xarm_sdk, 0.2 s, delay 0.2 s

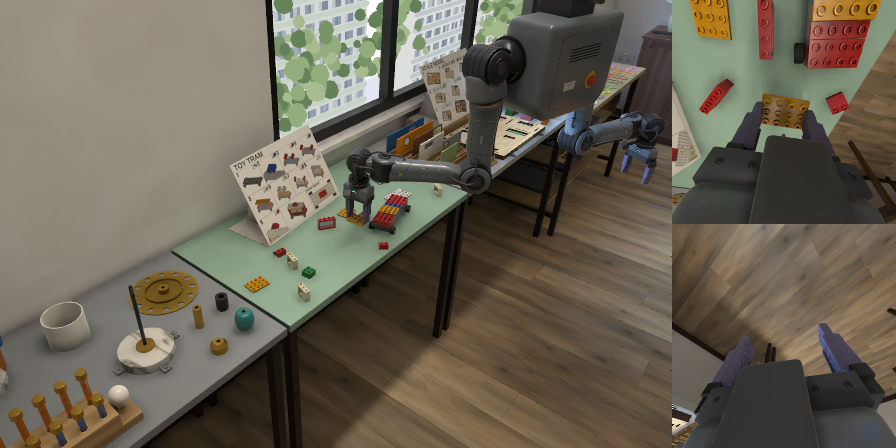R -56 -603 77, 0 0 -100, -97 26 0, 94. L 298 474 85, 0 0 -100, -95 -31 0, 56. Base. Camera -960 1433 1080, 69 -48 -54, -57 -82 0
right.set_servo_cartesian([-55.5, -603.4, 77.1, -179.9, -0.1, -105.1])
right.set_gripper_position(850)
left.set_servo_cartesian([298.3, 474.5, 84.7, -180.0, 0.1, -71.7])
left.set_gripper_position(511)
base.move(0.0, 0.0, 0.0)

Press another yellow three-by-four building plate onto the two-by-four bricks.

right.set_servo_cartesian([-55.5, -603.2, 77.1, -179.9, 0.0, -105.1])
left.set_servo_cartesian([319.4, 362.6, 97.4, -180.3, 0.1, -63.7])
left.set_gripper_position(420)
base.move(0.1, 0.0, 0.0)
